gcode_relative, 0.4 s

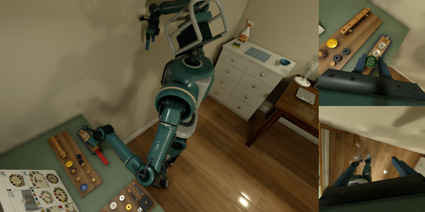R 328 -267 1274, 8 -2 -100, 0 -100 2, 110. L 468 336 926, 62 -4 -79, -6 -100 0, 34. Base. Camera 31 741 1810, 11 -67 -73, -95 -28 11

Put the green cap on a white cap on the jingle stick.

T2 G91 G1 X-0.4 Y0.1 Z-7.0 A0.0 B0.0 C0.0 S31.1
